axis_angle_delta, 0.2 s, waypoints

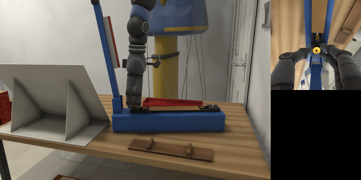R 253 -1003 110, -7 -6 -100, 51 -86 1, 24, tips 0 -24 176, 15 22 177, -15 23 178. Base. Camera 693 -1597 356, -57 78 -27, 81 58 -4

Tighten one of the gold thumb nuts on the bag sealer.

position: 0.2 0.0 0.0; rotation: -0.04 0.07 1.00 25.6; gripper: 2.5; thumb: 0.0 0.0 0.0; index: 0.0 0.1 0.0; middle: 0.0 0.0 0.0
base: 0.0 0.0 -0.1
